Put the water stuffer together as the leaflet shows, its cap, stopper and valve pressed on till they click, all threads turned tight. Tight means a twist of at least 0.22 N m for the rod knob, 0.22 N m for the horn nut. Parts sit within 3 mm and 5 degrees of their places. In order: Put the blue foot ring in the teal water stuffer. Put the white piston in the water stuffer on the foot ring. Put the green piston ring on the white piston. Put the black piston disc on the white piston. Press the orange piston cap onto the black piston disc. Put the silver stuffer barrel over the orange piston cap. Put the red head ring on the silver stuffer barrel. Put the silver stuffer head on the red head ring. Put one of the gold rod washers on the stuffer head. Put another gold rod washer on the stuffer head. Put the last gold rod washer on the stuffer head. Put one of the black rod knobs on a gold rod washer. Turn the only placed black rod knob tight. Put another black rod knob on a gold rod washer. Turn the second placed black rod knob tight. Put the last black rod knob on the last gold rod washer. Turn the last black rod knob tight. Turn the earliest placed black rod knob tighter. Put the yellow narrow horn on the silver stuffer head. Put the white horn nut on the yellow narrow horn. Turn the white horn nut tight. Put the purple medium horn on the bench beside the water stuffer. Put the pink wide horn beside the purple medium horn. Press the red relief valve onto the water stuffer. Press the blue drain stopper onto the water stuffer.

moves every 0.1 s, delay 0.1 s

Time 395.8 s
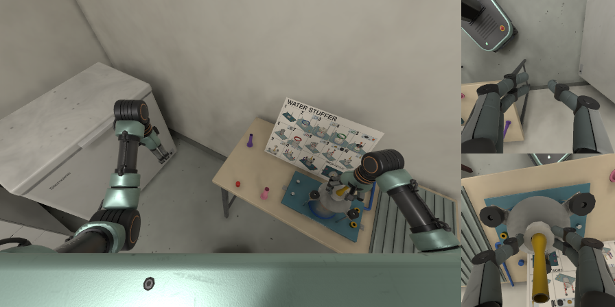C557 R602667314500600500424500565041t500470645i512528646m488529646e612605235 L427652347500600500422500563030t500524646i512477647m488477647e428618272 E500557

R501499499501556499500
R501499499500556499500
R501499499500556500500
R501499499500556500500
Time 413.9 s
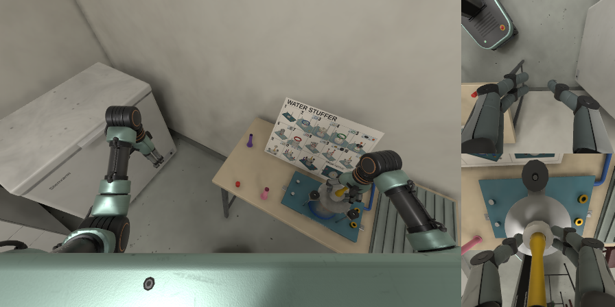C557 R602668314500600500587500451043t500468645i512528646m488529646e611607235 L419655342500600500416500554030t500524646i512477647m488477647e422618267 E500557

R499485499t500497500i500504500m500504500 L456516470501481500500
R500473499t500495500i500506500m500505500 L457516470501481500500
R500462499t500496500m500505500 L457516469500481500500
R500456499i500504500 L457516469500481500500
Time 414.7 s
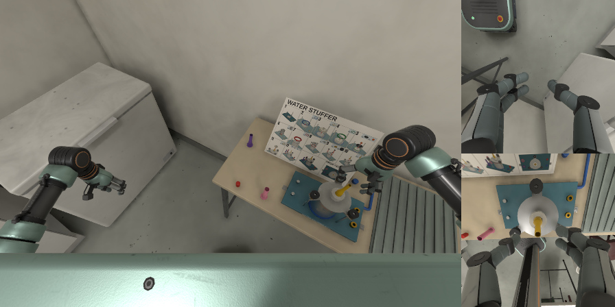C557 R602642314501600500587499451056t500463645i512536646m488536646e627588239 L383669317500600500400500500030t500524646i512477647m488477647e384604239 E500557

R500488499 L484505488500493500500
R501494499 L493502494500496500500
R501497499
R500498499501500500500
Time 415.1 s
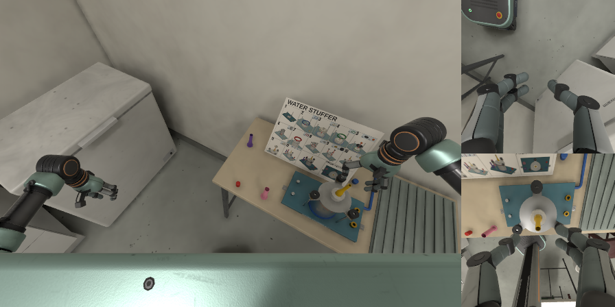C557 R602637314500600500587500451056t500463645i512536646m488536646e631582240 L377672313500600500400500490030t500524646i512477647m488477647e378598235 E500557

R500499499 L500499499
hold
hold
hold
B500500498
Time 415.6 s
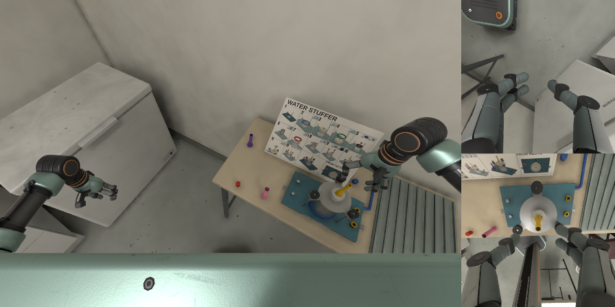C557 R602637314500600500587500451056t500463645i512536646m488536646e631580240 L377672313500600500400500490030t500524646i512477647m488477647e378598235 E500557

B501500492
B501500482
B502500473
B502499464
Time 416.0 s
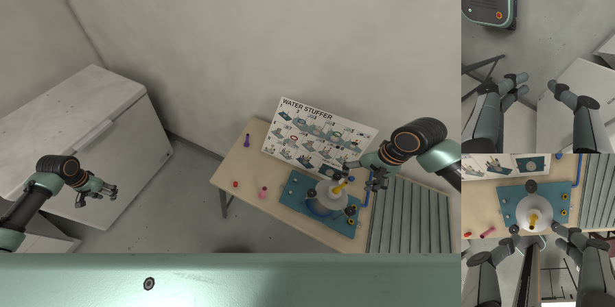C557 R602637314500600500587500451056t500463645i512536646m488536646e631581241 L377672313500600500400500490030t500524646i512477647m488477647e378598233 E500557

B503499455
B503499448
B504499441
B504499436
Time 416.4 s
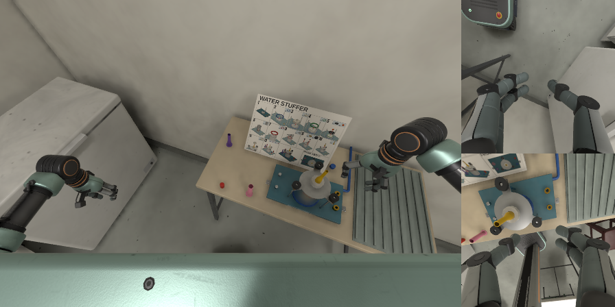C557 R602637314500600500587500451056t500463645i512536646m488536646e630581243 L377672313500600500400500490030t500524646i512477647m488477647e378598232 E500557

B505499430
B505499425
B505499421
B505499420
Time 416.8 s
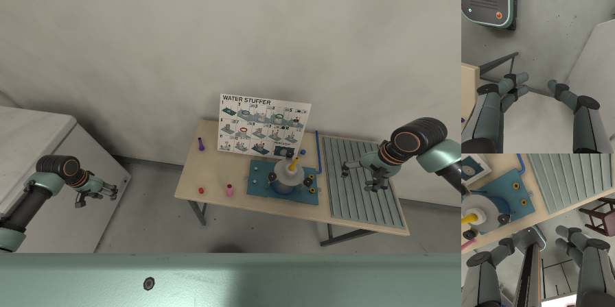C557 R602637314500600500587500451056t500463645i512536646m488536646e631580244 L377672313500600500400500490030t500524646i512477647m488477647e378598231 E500557

L500499498 B506499418
B505499420
B505498421
B505498424
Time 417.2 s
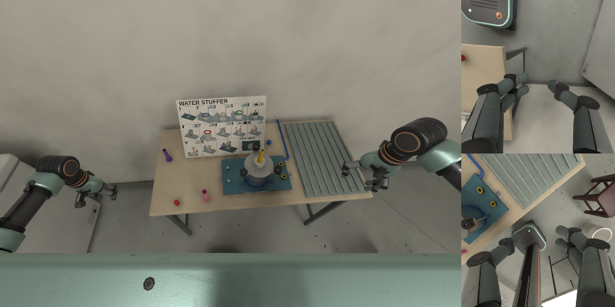C557 R602637314500600500587500451056t500463645i512536646m488536646e630580243 L377672312500600500400500490030t500524646i512477647m488477647e377598230 E500557

B505499424
B505499429
B504499437
B504499442
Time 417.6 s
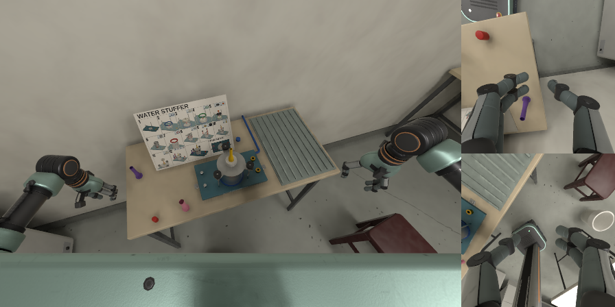C557 R602637314500600500587500451056t500463645i512536646m488536646e631580240 L377672312500600500400500490030t500524646i512477647m488477647e378598234 E500557

B503500449
B503500457
B502499466
B502499473
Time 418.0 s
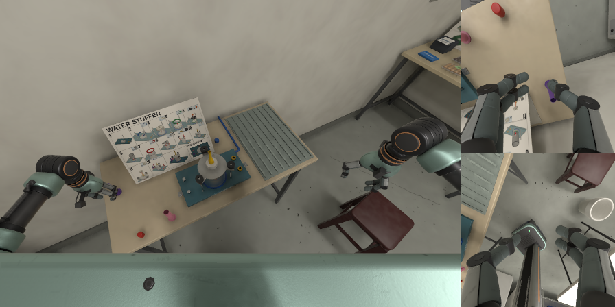C557 R602637314500600501587500451056t500463645i512536646m488536646e631580242 L377672312500600500400500490030t500524646i512477647m488477647e377598233 E500557

B501500483
B500500492
hold
hold
